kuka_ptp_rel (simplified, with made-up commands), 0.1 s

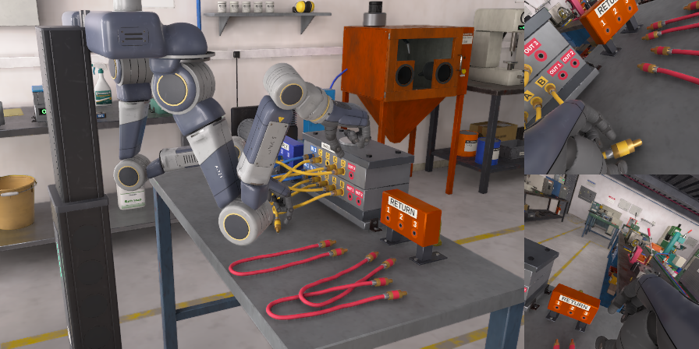R joints 44 29 10 129 46 -111 -6, 397 -351 1167, 37 20 -91, 92 -17 34, 20, tips 15 23 125, 15 71 126, 6 43 74, -10 40 66, -21 40 59. L joints -86 1 53 100 0 -60 6, 408 -24 874, 1 -9 -100, -89 46 -5, 17, tips 15 -24 124, 16 -70 125, 6 -43 74, -10 -40 66, -22 -39 59. Torso joints 680. Base. Camera -255 -1199 1445, 44 84 -31, 89 -46 0

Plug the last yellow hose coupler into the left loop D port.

L: GRIP(10.9)
L: SET_thumb({thumb_x -0.1, thumb_y -2.5, thumb_z 0.0})
L: SET_index({index_x 0.0, index_y 1.8, index_z 0.0})
